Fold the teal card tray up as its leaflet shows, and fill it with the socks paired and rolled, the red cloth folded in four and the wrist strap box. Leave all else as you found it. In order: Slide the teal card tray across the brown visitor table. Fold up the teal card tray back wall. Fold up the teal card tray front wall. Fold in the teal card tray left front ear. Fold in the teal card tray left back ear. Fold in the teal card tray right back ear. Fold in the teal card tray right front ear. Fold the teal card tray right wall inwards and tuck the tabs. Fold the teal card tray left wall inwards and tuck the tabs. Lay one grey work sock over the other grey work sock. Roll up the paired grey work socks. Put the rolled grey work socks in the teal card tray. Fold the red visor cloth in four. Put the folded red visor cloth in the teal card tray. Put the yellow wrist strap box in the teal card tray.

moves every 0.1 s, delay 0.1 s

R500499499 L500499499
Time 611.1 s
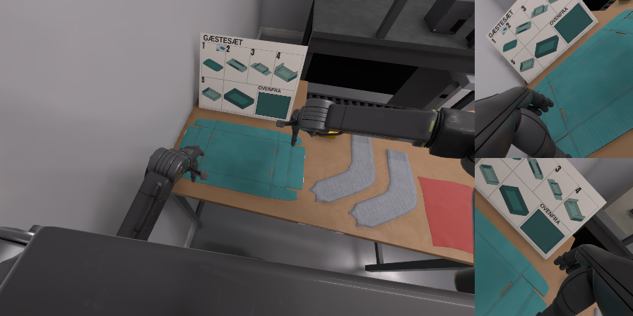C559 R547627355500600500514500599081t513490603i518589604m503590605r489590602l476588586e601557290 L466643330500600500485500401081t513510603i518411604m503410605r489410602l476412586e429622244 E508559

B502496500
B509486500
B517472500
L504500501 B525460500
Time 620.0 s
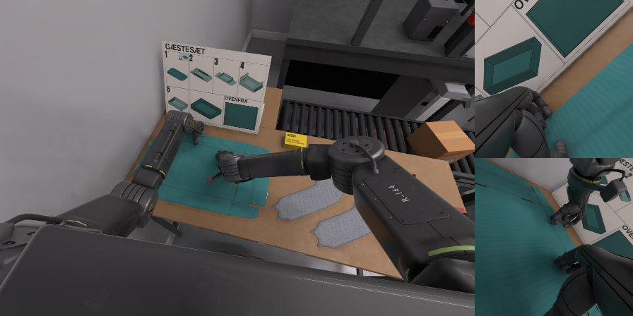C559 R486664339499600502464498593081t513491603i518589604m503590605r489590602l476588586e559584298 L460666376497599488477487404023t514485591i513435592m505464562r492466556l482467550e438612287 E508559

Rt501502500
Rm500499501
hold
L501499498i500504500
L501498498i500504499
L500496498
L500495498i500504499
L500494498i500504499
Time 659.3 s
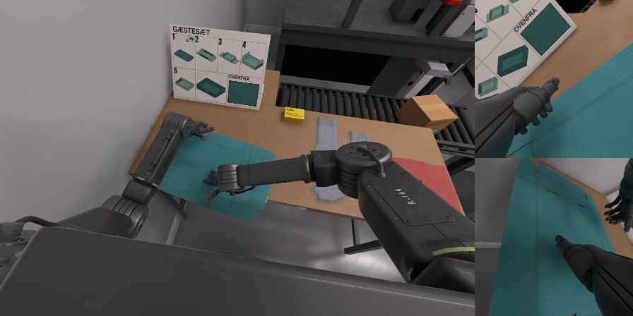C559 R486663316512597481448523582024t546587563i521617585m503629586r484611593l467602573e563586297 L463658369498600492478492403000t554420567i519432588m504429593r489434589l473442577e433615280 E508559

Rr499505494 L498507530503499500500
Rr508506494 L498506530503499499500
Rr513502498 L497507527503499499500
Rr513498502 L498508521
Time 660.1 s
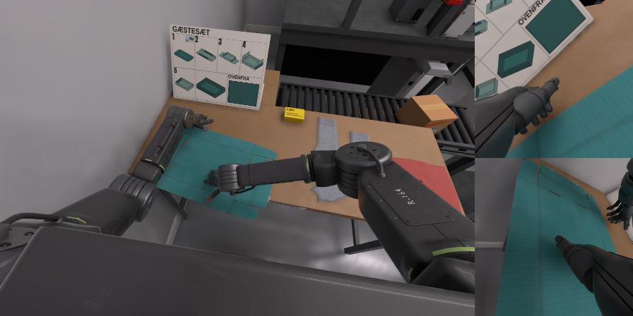C559 R486663316512597480448523582024t546587563i521618585m504630585r490614589l467602573e563586297 L461663384500600496480496402000t554420567i519432588m504429593r489434589l473442577e438609291 E508559

Rr492492507 L500507497
Rr493491507 L500506495
Rr497491506 L499504493
Ri500502498r501494504 L499502491
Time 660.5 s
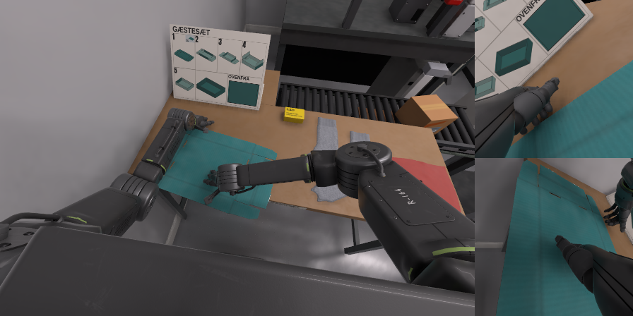C559 R486663316512597481448523582024t546587563i521618585m504629586r483611593l467602573e563586297 L461666384499600497480497402000t554420567i519432588m504429593r489434589l473442577e439609291 E508559

Rr505500499 L498501490
Rr509503496 L499500490
Rr511505494 L499500490
Rr512503495 L499499490
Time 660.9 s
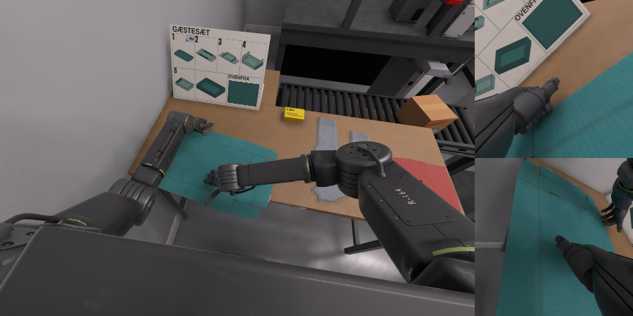C559 R486663316512597481448523582025t546587563i521619583m504629586r485611591l467602573e563586297 L461666381499600497480497402000t554420567i519432588m504429593r489434589l473442577e437611288 E508559

Rr508501498 L498500490
Rr499498502 L498500489m501501501
R500500497r494498504 L498500489
R499500494r493498503 L498500488
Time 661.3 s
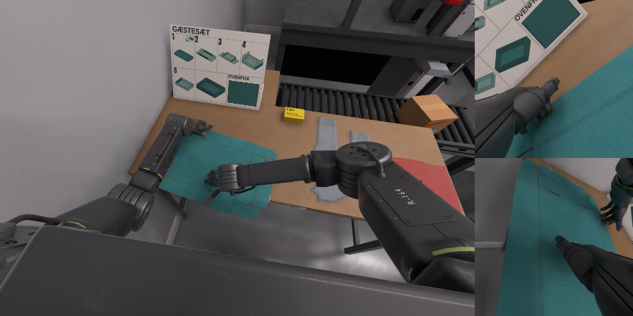C559 R486663316512597480448523582025t546587563i521620583m504630585r495614588l467602573e563586297 L460666378499600497480497402000t554420567i519432588m504429593r489434589l473442577e436612285 E508559

R499500491r489496505 L498500488
R499500489r488493506 L498500488
R499500489r489490507 L498500489
R500501492r493491506 Lm499500500
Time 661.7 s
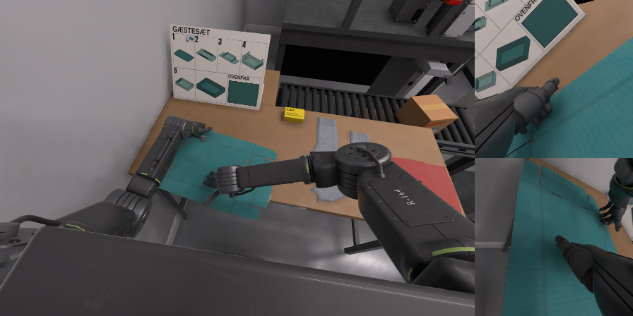C559 R486663314512597480448523582025t546587563i521620583m503630585r484614590l467602573e563586297 L460666375499600497480497402000t554420567i519432588m505430593r489434589l473442577e434614282 E508559

Rr500496502
Rr509500499
Rr512503497
Rr512500499
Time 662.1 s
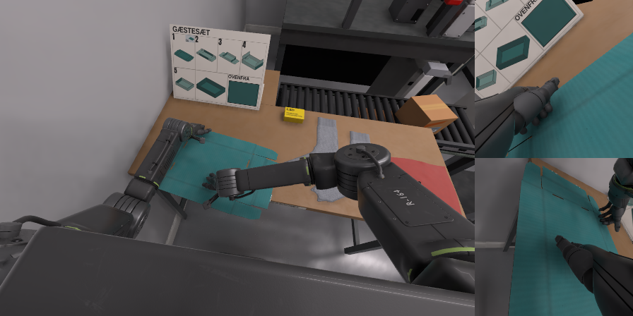C559 R485663313512597481448523582025t546587563i521620583m503629585r478612591l467602573e563587296 L459666374499600497480497402000t554420567i519432588m504430593r489434589l473442577e434614281 E508559

Rr513498501
R500499499r511495503 L501497499
R500496499r506493505 L501492500
R501493499r498493507 L502489505m500500501
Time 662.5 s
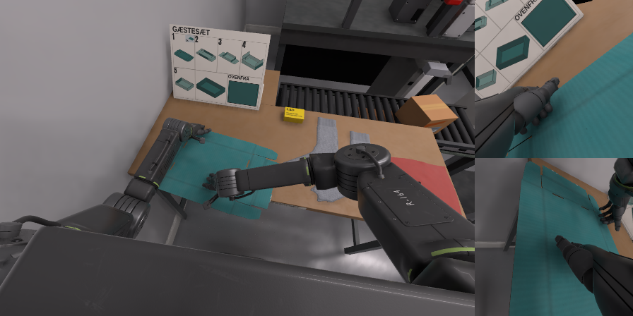C559 R485663313512597480448523582025t546587563i521620583m504630585r492613589l467602573e563587296 L459666374499600497480497402000t554420567i519432588m504430593r489434589l473442577e434614281 E508559

R501489499r489494506 L502489515
R501486495499499499500r488496504 L503492523
R501486489499497500500r488501499 L504495530m500500499
R501488481500494500500r498504496 L504498529
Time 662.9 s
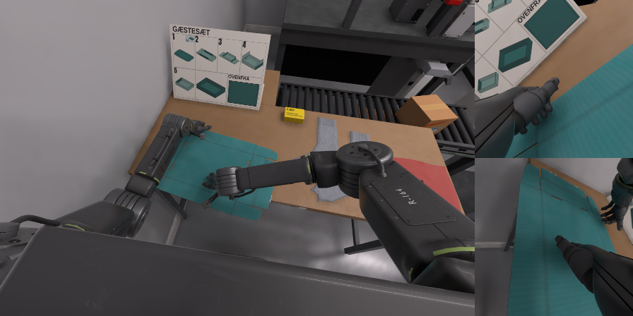C559 R486661313512597480448523582025t546587563i521620583m504629586r489606596l467602573e563586297 L460664376499600496480496402000t554420567i519432588m504429594r489434589l473442577e435613284 E508559

R501492474500491500500r502505496 L503502524
R501496469500490500500r505504497 L502505515
R501498467500489500500 L502507507
R502499466500489500500 L501508501
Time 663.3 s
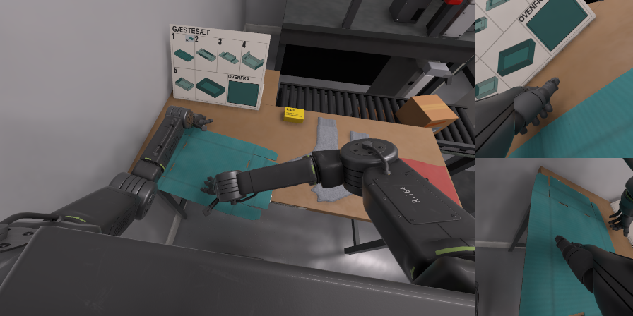C559 R486658306514597481442524578025t546587563i521620583m504629586r485611592l467602573e565584297 L460664385500600496480496402000t554420567i519432588m504429593r489434589l473442577e438608292 E508559

R502499465500489500500e504505496 L500507496
R501499468499490500500 L499505491
R501499473499491500500 L498502488
R501499480 L497500486
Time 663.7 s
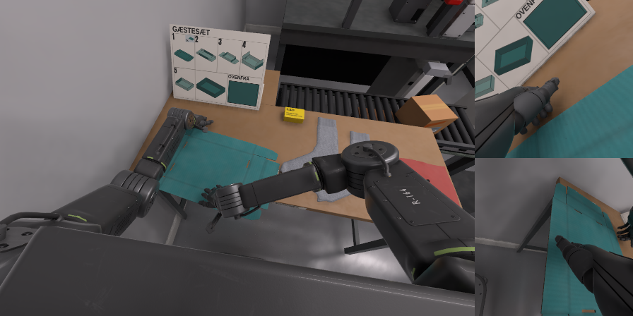C559 R486658296516597483434524571025t546587563i521620583m504629586r487611592l467602573e566586296 L460667385499600496480496402000t554420567i519432588m504429593r489434589l473442577e439608292 E508559

R501499488500496500500 L497499486
L497500485
R501500497 L498500485
L498500485
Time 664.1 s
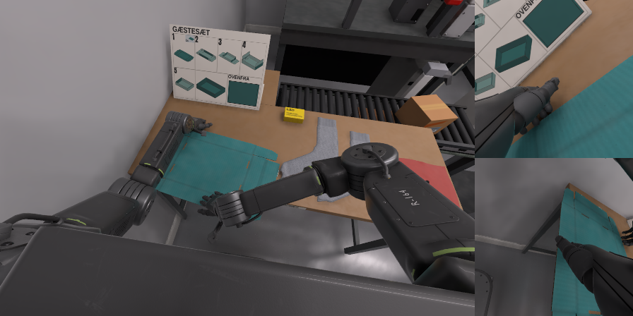C559 R486658292517597483430524567025t546587563i521620583m504629586r487611592l467602573e566586296 L460667382499600497480497402000t554420567i519432588m504429593r489434589l473442577e437611288 E508559

L498500485m500501501
L497499485
L497499484
L497499486m501501500
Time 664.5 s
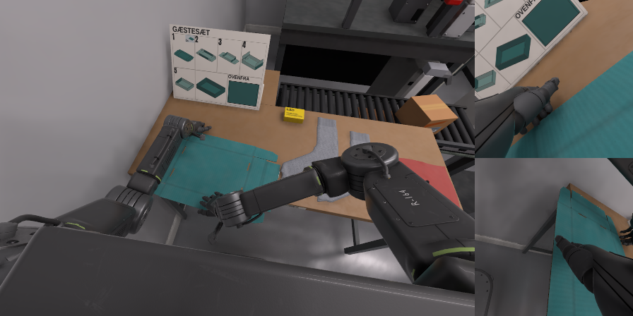C559 R486658292517597483430524567025t546587563i521620583m504629586r487611592l467602573e566586296 L459667377499600497480497402000t554420567i519432588m504429593r489434589l473442577e435613284 E508559

hold
L500500495
hold
hold
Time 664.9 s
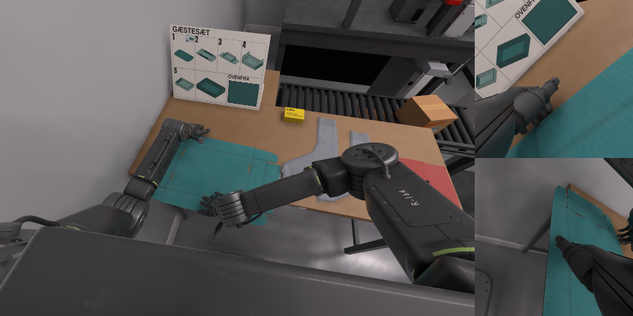C559 R486658292517597483430524567025t546587563i521620583m504629586r487611592l467602573e567586296 L458667374499600497480497402000t554420567i519432588m505430593r489434589l473442577e433614281 E508559

hold
Lm499500501
R500501497 L502499500500501500500
R498504492 L506499501500502500500
R497506488 L509499503500504500500
R496508485 L512499505500505500500m500499500
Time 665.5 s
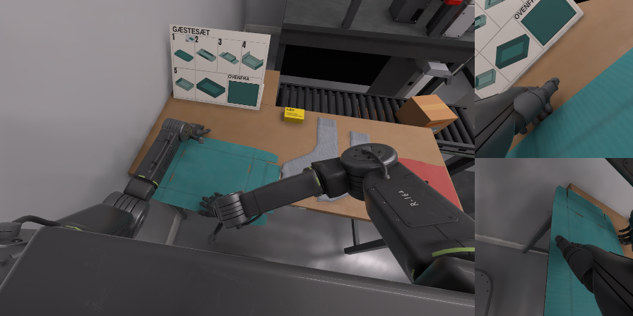C559 R486658291517597483430524567025t546587563i521620583m504629586r487611592l467602573e566586296 L459667374499600497479497402000t554420567i519432588m504430593r489434589l473442577e433614281 E508559

R496509484 L511499505500505500500
R496509486
R497508488 L505499501
R498507492
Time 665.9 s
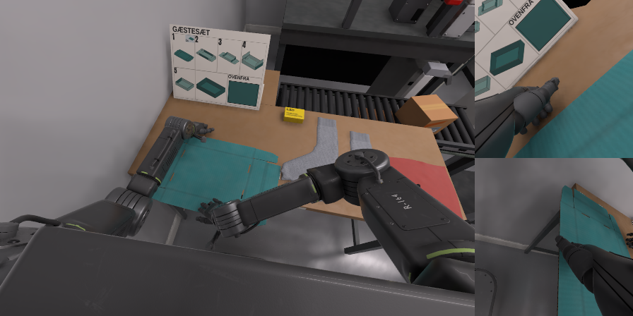C559 R485661286517597483430524567025t546587563i521620583m504629586r487611592l467602573e564589294 L462667376499600497474497403000t554420567i519432588m504430593r489434589l473442577e435613283 E508559

R500506495
R500505498
R501505499
R501505499
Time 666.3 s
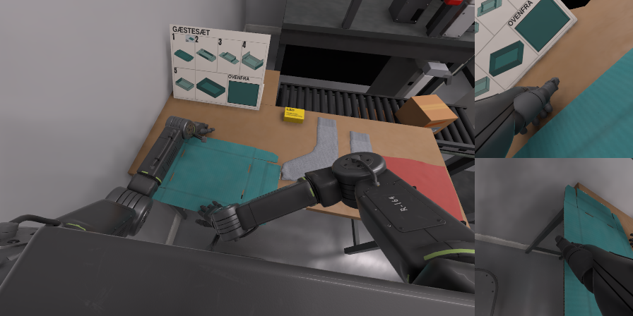C559 R484663285517597483430524567025t546587563i521620583m504629586r487612591l467602573e564591294 L462667376499600497474497404000t554420567i519432588m504429593r489434589l473442577e435613284 E508559

Rr500499500
hold
hold
Rr500499500
Rr500498501
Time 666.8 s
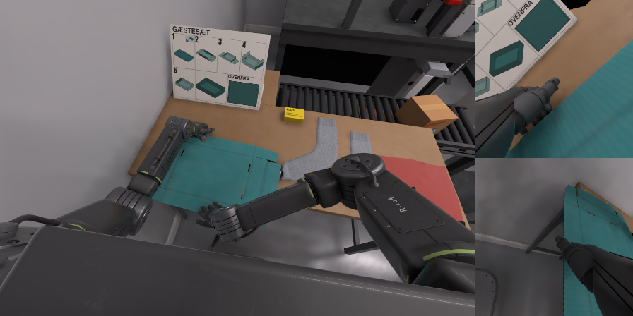C559 R484664285517597483430524567025t546587563i521620583m504629586r487611591l467602573e564591293 L462667376499600497474497403000t554420567i519432588m504429593r489434589l473442577e435613284 E508559

Rr500498502
R500500499
Rr500497504 Ll500505503
Ll502505503
Rr500498502 Ll502505503
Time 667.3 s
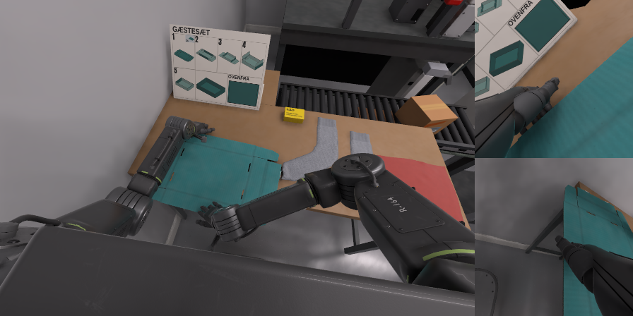C559 R484664285517597483430524567025t546587563i521620583m504629586r487611592l467602573e563592293 L462667376499600497474497403000t554420567i519432588m504429593r489434589l473443577e435613284 E508559

R501500499r500499500 Ll503504503
Rr500502498 Ll501500503
Rr500505495 Ll501498503
Rr500505494 Ll500496503
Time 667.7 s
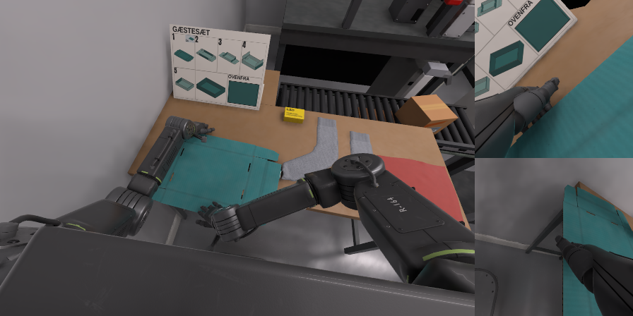C559 R484664285517597483430524567025t546587563i521620583m504629586r487610593l467602573e563592293 L462667376499600497474497403000t554420567i519432588m504429593r489434589l476448582e435613284 E508559

Rr499505494 Ll500496503
Rr500501499 Ll499496503
Rr500498503 Ll499496502
Ll499495502
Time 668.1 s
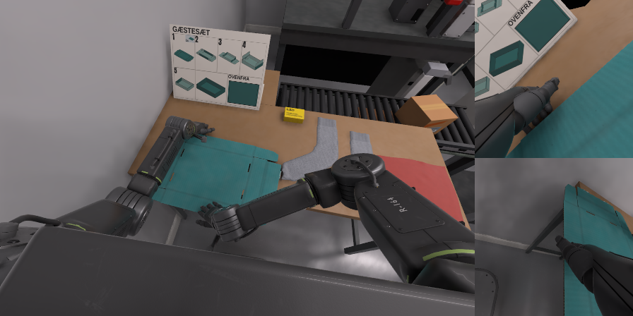C559 R484664285517597483430524567025t546587563i521620583m504629586r487615587l467602573e563592293 L462667376499600497474497403000t554420567i519432588m504429593r489434589l476442586e435613284 E508559

Rr500497503 Ll500495502
Rr500496503 Ll500496502
Rr500494504 Ll500496502
Rr500493505 Ll500496501
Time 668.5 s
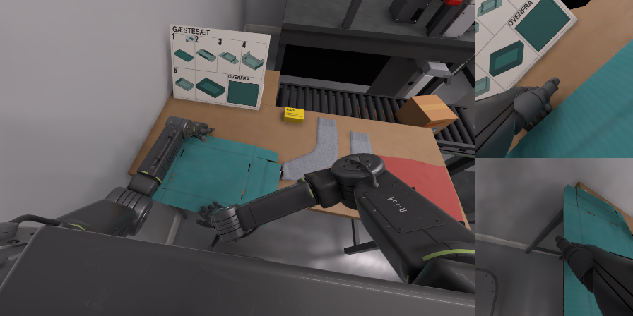C559 R484664285517597483430524567025t546587563i521620583m504629586r487612591l467602573e563592293 L462667376499600497474497403000t554420567i519432588m504429593r489434589l475437589e435613284 E508559

Ll500495501
Rr501498502 Ll499495501
Rr501502499 L503499498l499495501
R500501499r501506496 L509499497l499495500
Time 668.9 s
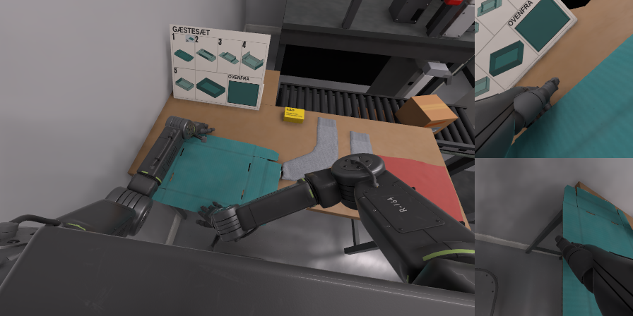C559 R484664285517597483430524567025t546587563i521620583m504629586r487607594l467602573e563592293 L462667376499600497474497403000t554420567i519432588m504429593r489434589l475430590e435613284 E508559

R500502499r500509493 L515499495l500495500
Rr499510492 L519499494l500495499
R501502499r498507493 L521499494l500495499
Rr498501498 L521498494l499495499
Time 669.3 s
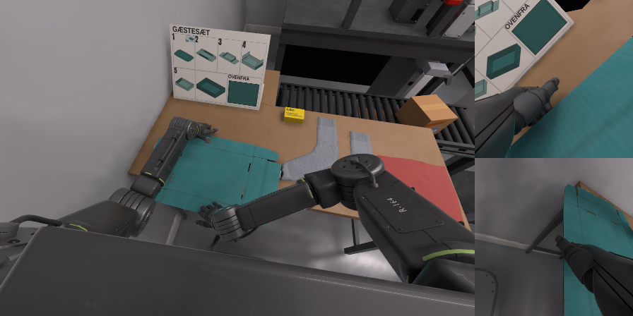C559 R484665285517597483430524567025t546587563i521620583m504629586r487616588l467602573e563592293 L465667375499600497474497403000t554420567i519432588m504429593r489434589l475425590e437614283 E508559

Rr499499501 L520498493
L516499491l499497499
Rr500504495 L512499489l500497499
Rr501505494 L507499488l500497499
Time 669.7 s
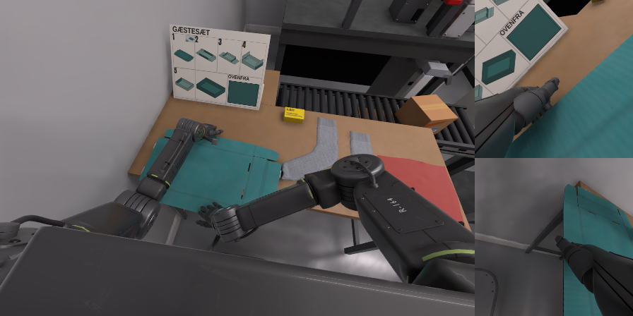C559 R484665285517597483430524567025t546587563i521620583m504629585r486617588l467602573e563592293 L471667373499600497474497403000t554420567i519432588m504429593r489434589l474420589e439615282 E508559

Rr501505494 L503499488
Rr500502498 L500500488l500498499
Rr499499501 L499500489l499497499
L498499489
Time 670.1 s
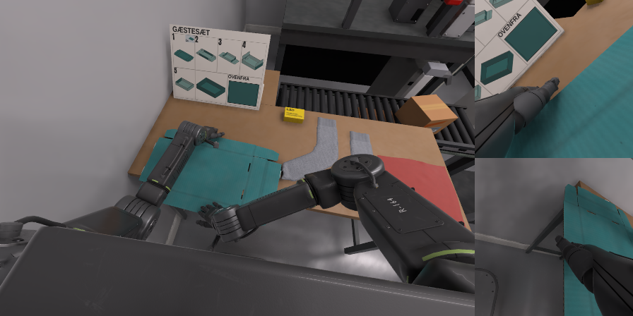C559 R484665285517597483430524567025t546587563i521620583m504629585r487619585l467602573e563592293 L472667369499600497474497403000t554420567i519432588m504429593r489434589l474416588e439616279 E508559

Rr500497503 L499499490
Rr501496503 Ll500499500
Rr501496503 L500499496
Rr500496503
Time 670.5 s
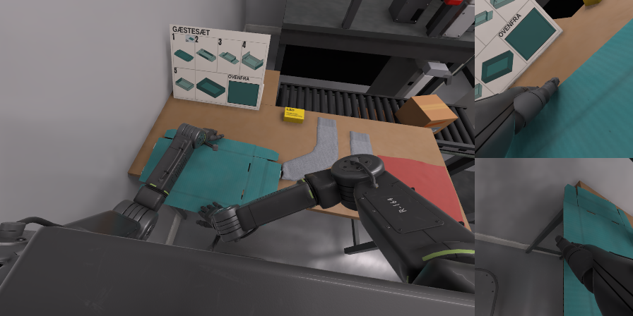C559 R484665285517597483430524567025t546587563i521620583m504629585r486617588l467602573e563592293 L472667367499600497474497403000t554420567i519432588m504429593r489434589l473414586e438617277 E508559

Rr500493504 Ll500498499
Rr500492506 Ll500497498
Rr500490506 Ll500497498
Rr500492506 Ll500499499
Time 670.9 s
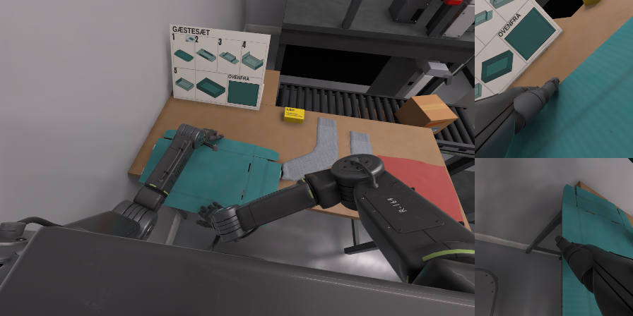C559 R484665285517597484429524567025t546587563i521620583m504629586r487610592l467602573e563592293 L472667367499600497474497403000t554420567i519432588m504429593r489434589l473413586e438617277 E508559

Rr499494504
Rr499499501 Ll499499500
Rr499504498 Ll499498499
R501500499r499508495 Ll499497498
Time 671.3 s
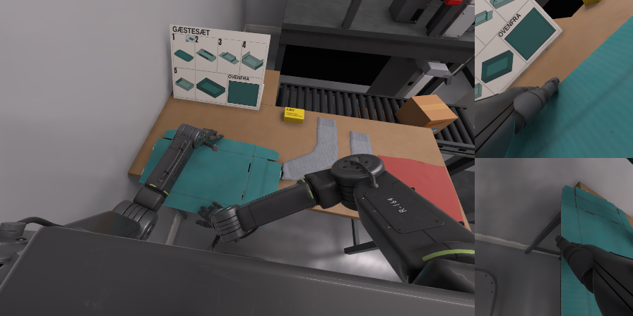C559 R484665285517597484429523567025t546587563i521620583m504629586r487607595l467602573e563592293 L472667367499600497474497403000t554420567i519432588m504429593r489434589l473414587e438617277 E508559

R500497499r499510492 Ll500499500
R500492499r499509491 Ll500501501
R499486500r500505494
R500482504500501499500r501499500
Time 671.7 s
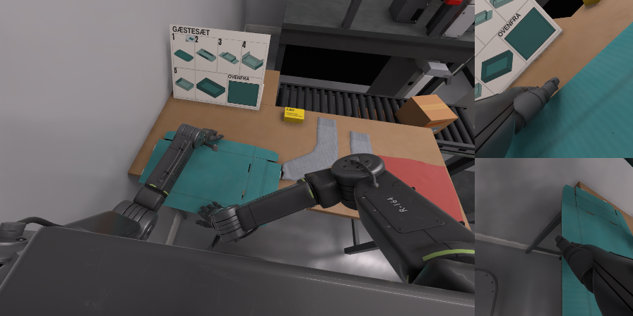C559 R484664285517597483430524567025t546587563i521620583m504629586r486617586l467602573e563592293 L472667367499600497474497403000t554420567i519432588m504429593r489434589l473412586e438617277 E508559

R501482515499502499500r501495505
R503484527499503499500r501494506
R505488539498504498500
R506491546498505498500
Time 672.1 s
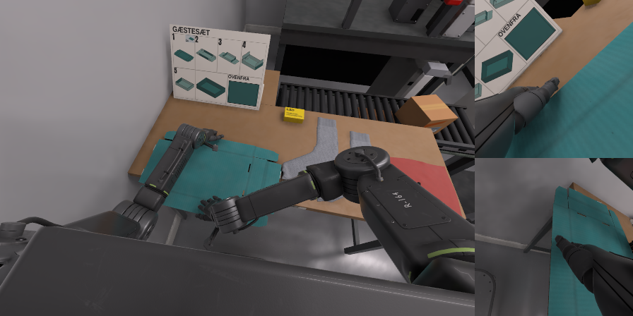C559 R484659289518597483431525568025t546587563i521620583m504629586r487614589l467602573e564588295 L472667367499600497474497403000t554420567i519432588m504429593r489434589l473414587e438617277 E508559

R507493550498505498500r500499501
R507494552498505498500
R507496551498505498500
R507498547498505498500
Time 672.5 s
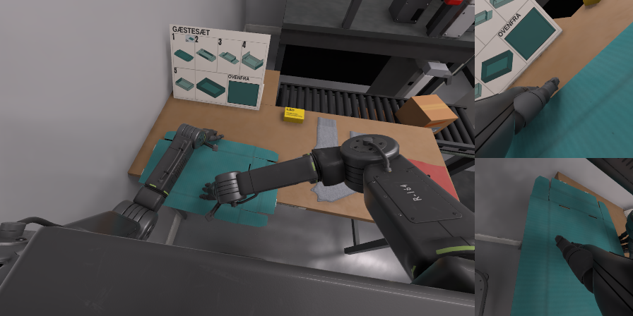C559 R486657305519596479435529571025t546587563i521620583m504629586r487612592l467602573e565583298 L472667367499600497474497403000t554420567i519432588m504429593r489434589l473414587e438617276 E508559

R505503535
R504508522
R502510510500501500500
R501511503
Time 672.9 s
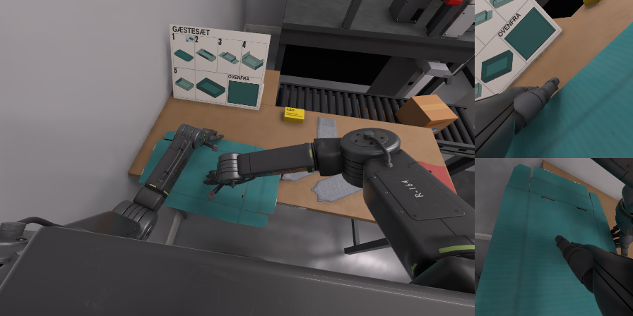C559 R488658316520595476438531572025t546587563i521620583m504629586r487612592l467602573e563580300 L472667367499600497474497403000t554420567i519432588m504429593r489434589l473414587e438617276 E508559

R500511500e498509496
R500510499
R501509499
R501508499r500499500
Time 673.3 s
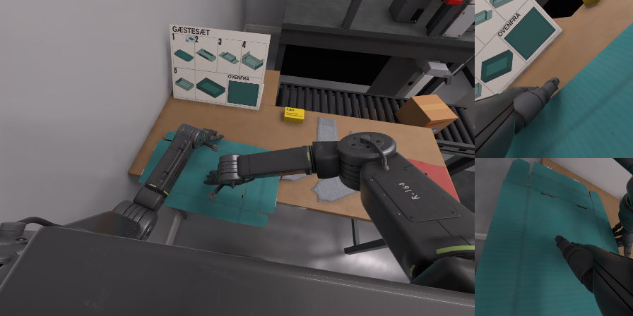C559 R488661316519595477438530573025t546587563i521620583m503629586r487612592l467602573e562582299 L472667367499600496474496403000t554420567i519432588m504429593r489434589l473414587e438617277 E508559

hold
Rr500499499
Rr500499500
Rr500499501
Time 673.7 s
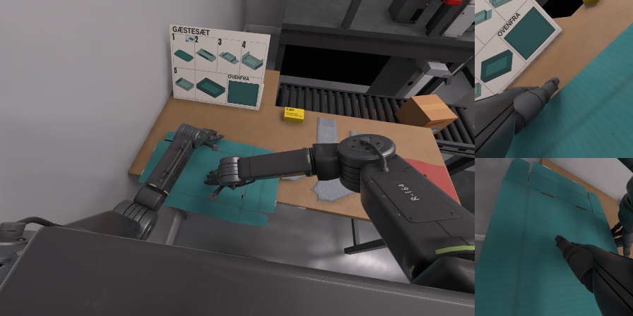C559 R488662317518596479438528574025t546587563i521620583m503629586r487611591l467602573e563583299 L472667367499600496474496403000t554420567i519432588m504429593r489434589l473414587e438617277 E508559

Rr500498503
Rr500494506
L500498499
Rr500494505 L500496499
Rr500495504 L500493498
Rr500497503 L500490496
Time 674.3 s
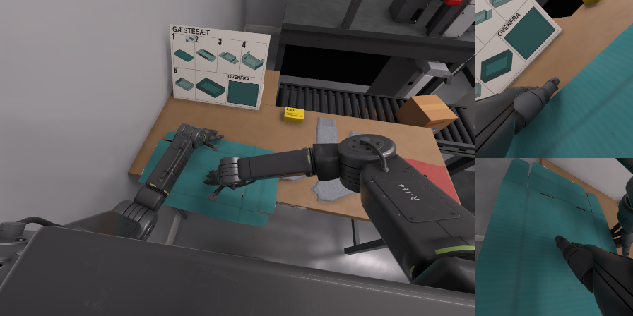C559 R487661317518596480438527574025t546587563i521620583m504629586r487610593l467602573e563583299 L472667367499600496474496403000t554420567i519432588m504429593r489434589l473414587e438617277 E508559

Rr500498501 L500488495
Rr500499500 L499487493
Rr499503496 L498488492
Rr499503496 L498488490i501503499
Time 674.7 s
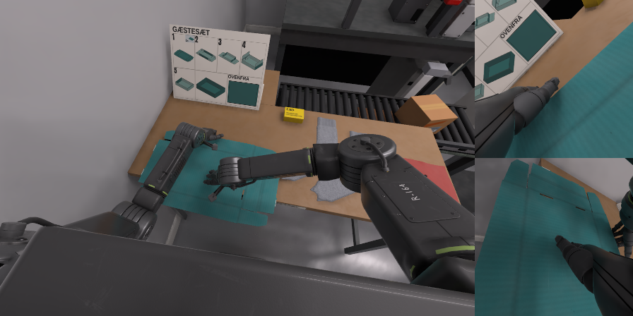C559 R487661317518596480438527574025t546587563i521620583m504629586r487610593l467602573e563583299 L472665366499600496474496403000t554420567i519431589m504429593r488433589l473414587e437617276 E508559

Rr499504496 L497489489
Rr498504497 L497489487
Rr497502500 L497491486l501499499
Rr496496504 L497493485
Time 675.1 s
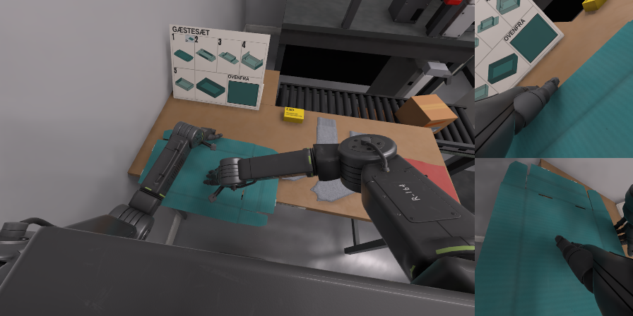C559 R487661317517597481438526574025t546587563i521620583m504629585r488612589l467602573e563583299 L471661364499600496474496403000t554420567i519429589m504429593r488431590l473414586e435618274 E508559

Rr495494506 L498494485i500505499l501499499
R503506499495501497500r494494506 Lr501504499l501499499
Rr492494506 Ll501498499
Rr492491507 Ll500496498
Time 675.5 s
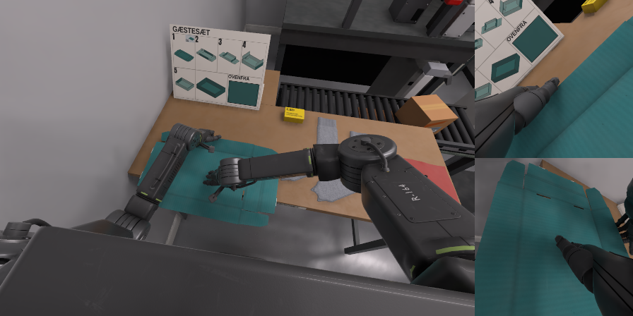C559 R487661316517596480437526573025t546587563i521620583m505628586r488614590l467602573e563583299 L470659360499600496474496403000t554420567i519428589m504429593r488430590l473413586e434619271 E508559

Rr492489507 Ll499495497
Rr491497501 Ll499499499
Rr492502497 Ll499502501
Rr492503496 Ll500503502
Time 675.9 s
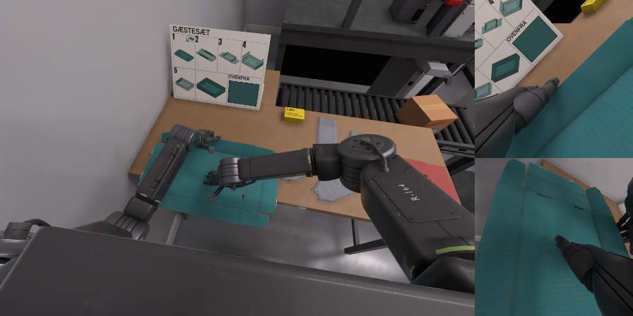C559 R487661316518596480437527573025t546587563i521620583m504628587r486613591l467602573e563583299 L470659360499600496474496403000t554420567i519428589m504429593r488431590l473410584e434619271 E508559

R504505500r494502496 L501499495
R504505501r497500498 L500500491
R505505502r499499500 L500500487
R504505502m497499502 L499500484
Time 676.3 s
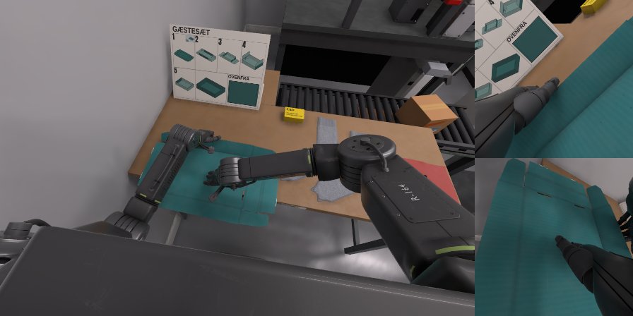C559 R487662316518596479437528573025t546587563i521620583m506630584r483616586l467602573e563583299 L470659359499600496474496403000t554420567i519428589m504429593r488431590l473413586e433619270 E508559

R504504503m495499501r500499501 L498501482
Rm493499501r500499500 L497501482r501504499
R503503503m492499500 L497502482
R503503503m495499501r499500499 L497502484i500504500r500503499
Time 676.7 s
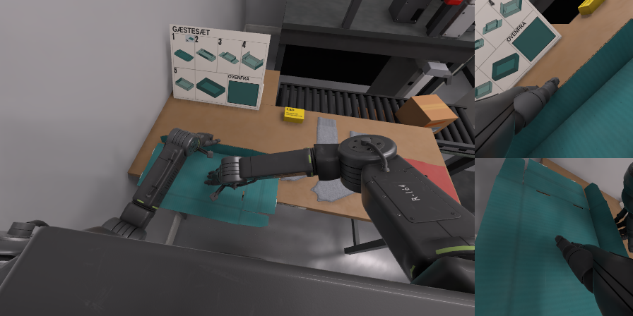C559 R488662317518596478437528573025t546587563i521620583m508629585r483616587l467602573e563583299 L469659356499600497474497403000t554420567i519429589m504429593r488431590l473413586e432620266 E508559

L498502487
L499501491
Rr499500499
Lr501502500
